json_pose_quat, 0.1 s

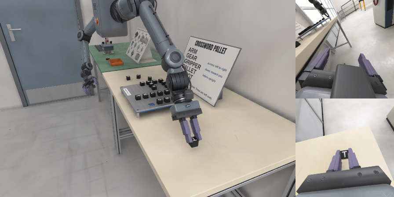R 61 -964 916, -3 -67 -74, -100 5 0, 24. L -191 -19 769, 8 -98 -20, -79 6 -60, 94. Base. Camera -263 -1388 1324, 32 84 -45, 93 -36 -2
{"right": {"position": [0.061, -0.964, 0.916], "rotation": [0.262, 0.642, -0.676, 0.249], "gripper": 0.024}, "left": {"position": [-0.191, -0.019, 0.769], "rotation": [0.253, 0.367, -0.681, 0.580], "gripper": 0.094}, "base": [0.000, 0.000, 0.000]}

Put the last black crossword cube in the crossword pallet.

{"right": {"position": [0.057, -0.919, 0.934], "rotation": [0.230, 0.713, -0.604, 0.274], "gripper": 0.015}, "left": {"rotation": [0.253, 0.368, -0.681, 0.580]}}
